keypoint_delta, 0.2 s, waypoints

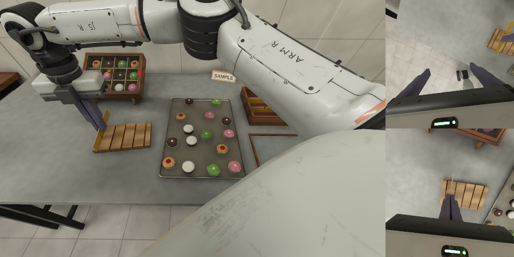R -276 346 308, -1 100 0, 99 1 12, 2. L -469 209 109, 0 100 0, 83 0 55, 128. Head -33 49. Camera 411, 0 76 65, 100 0 0

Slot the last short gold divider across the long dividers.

R549485515508500499499500497 L500500500501500501501500500
